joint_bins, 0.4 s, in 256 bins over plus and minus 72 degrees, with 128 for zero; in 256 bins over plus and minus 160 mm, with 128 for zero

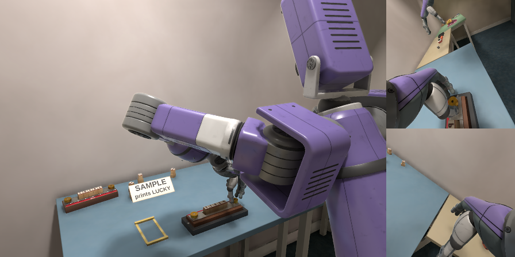R joints 25 81 11 126 -114 71 -144, 450 -350 185, 0 0 -100, 100 0 0, 96, tips 15 -12 123, 21 106 124, 4 106 125, -13 107 122. L joints 133 39 -131 124 62 -23 29, 402 35 63, -1 1 -100, -35 93 1, 30, tips 15 -24 124, 24 -69 125, 7 -69 125, -10 -40 61. Torso joints 407. Base. Camera -280 579 561, 84 -47 -27, -49 -87 -1

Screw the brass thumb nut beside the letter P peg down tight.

128 128 127 128 128 127 128 255 128 128 128 128 128 128 128 128 128 128 128 128 99 128 157 144 83 62 211 80 128 128 128 128 128 128 128 128 128 128 127 130 129 128 128 128
